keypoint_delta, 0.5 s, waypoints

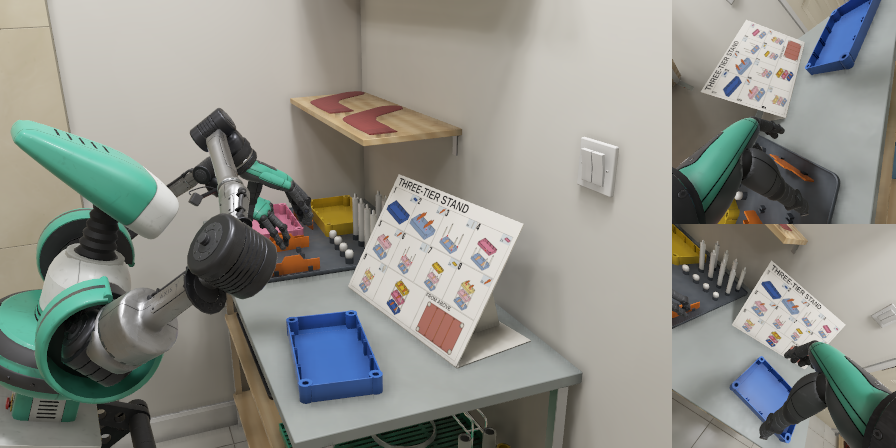R -134 422 1174, 0 100 0, 92 0 40, 96, tips 15 -12 123, 21 106 124, 4 106 125, -13 107 122, -28 104 102. L -202 585 1477, 16 98 14, -92 9 38, 96, tips 15 12 123, 23 -106 124, 6 -106 125, -10 -40 66, -22 -39 60. Base. Camera 694, -1 34 94, 100 4 0

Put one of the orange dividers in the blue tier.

R500500500 L516511479513495522502498498t500500500i499500500m500500500r500500500l500500500 B500500500
